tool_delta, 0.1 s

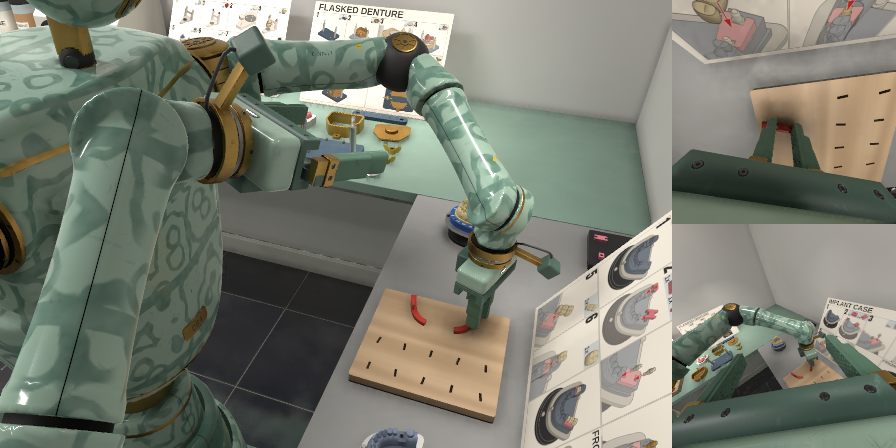R -3 246 500, 70 29 65, 66 7 -75, 110. L 230 632 639, 0 100 -1, -65 0 -76, 22. Base. Camera 1533, 0 58 82, 100 0 0

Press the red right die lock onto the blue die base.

R500500500500500500500 L500500504500500500498
